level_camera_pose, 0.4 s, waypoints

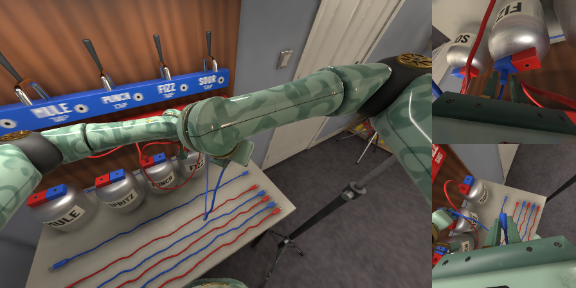R 50 300 269, 29 83 48, 86 0 -51, 15. L -103 418 468, 11 79 60, -98 0 17, 27. Base. Camera 614, 0 69 72, 100 0 0
R512575317529583548586500449015 L474605367511579560402500517027 B500500500

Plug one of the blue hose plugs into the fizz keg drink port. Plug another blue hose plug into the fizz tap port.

R512574318527583549587501451000 L474598364
